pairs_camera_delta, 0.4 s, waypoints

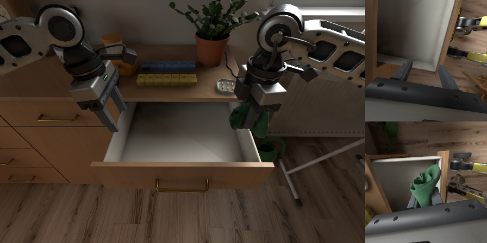R 158 -5 434, 0 70 71, 17 70 -69, 22. L -161 -13 429, 18 69 70, -1 71 -70, 65. Base. Head 0 46. Camera 1179, 0 -70 -72

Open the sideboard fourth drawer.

R: position x=-17 y=+15 z=+61 rotation rx=+0.4 ry=-3.1 rz=-3.3 grip=-1 | base forward=+0 left=+0 turn_left=+0.0
